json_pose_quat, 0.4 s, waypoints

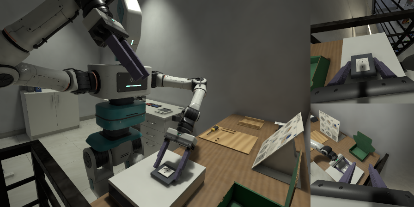R 472 -243 1277, 55 32 -77, 50 -87 0, 50. L 460 -87 899, 2 -64 -77, -100 -3 0, 88. Base. Camera 784 -521 1296, -66 72 -23, 73 68 4
{"right": {"position": [0.472, -0.243, 1.277], "rotation": [0.088, -0.909, -0.244, -0.327], "gripper": 0.050}, "left": {"position": [0.460, -0.087, 0.899], "rotation": [0.238, 0.674, -0.655, 0.244], "gripper": 0.088}, "base": [0.000, 0.000, 0.000]}

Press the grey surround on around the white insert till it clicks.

{"right": {"position": [0.473, -0.244, 1.276], "rotation": [0.088, -0.910, -0.242, -0.326]}, "left": {"position": [0.460, -0.087, 0.894], "rotation": [0.239, 0.672, -0.658, 0.243], "gripper": 0.103}}
